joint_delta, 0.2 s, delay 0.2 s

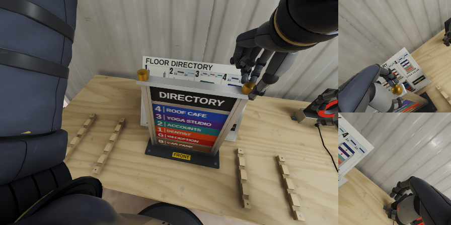R joints 103 76 -96 132 45 -57 57, 526 -267 234, 41 -3 -91, 90 20 39, 24, tips 15 27 124, 24 66 125, 7 67 125, -10 40 67, -21 39 59. L joints 133 11 -89 108 98 -97 106, 399 -36 356, 0 0 -100, -98 -20 0, 33, tips 15 -23 124, 23 -71 126, 6 -71 125, -10 -40 66, -21 -39 60. Torso joints 575. Base. Head 23 50. Camera 122 30 543, 59 25 -76, 39 -92 0

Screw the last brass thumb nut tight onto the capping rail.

R500500500500500500500499t500500500r500500500l500500500 L499500500499500500499501t500499500i500502500m500501500r500500500l500500500 B500500500
